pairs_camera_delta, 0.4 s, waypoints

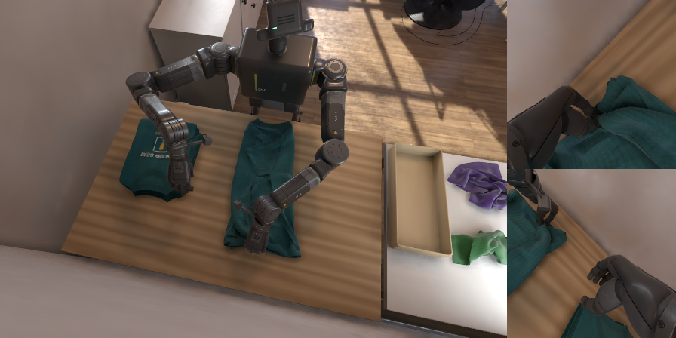R -232 45 959, 2 34 94, -3 94 -34, 34, tips 15 22 124, 21 71 125, 4 72 125, -13 72 122, -28 74 109. L -1 285 1014, 4 35 94, 37 -88 31, 0, tips 15 -39 125, 22 -51 126, 9 -52 127, -13 -47 122, -28 -49 109. Base. Camera 1070, -1 -40 -92

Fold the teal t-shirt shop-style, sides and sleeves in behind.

R: position x=+0 y=+0 z=+0 grip=+1 thumb thumb_x=+0 thumb_y=-1 thumb_z=+0 index index_x=+0 index_y=+0 index_z=+0 middle middle_x=+0 middle_y=+0 middle_z=+0 ring ring_x=+0 ring_y=+0 ring_z=+0 little little_x=+0 little_y=+0 little_z=+0 | L: position x=-5 y=+7 z=-3 rotation rx=-0.4 ry=-0.2 rz=+0.1 grip=+1 thumb thumb_x=+5 thumb_y=-38 thumb_z=-20 index index_x=-3 index_y=+23 index_z=-12 middle middle_x=-4 middle_y=+13 middle_z=-7 ring ring_x=+0 ring_y=+0 ring_z=+0 little little_x=+0 little_y=+0 little_z=+0 | base forward=+0 left=+0 turn_left=+0.0
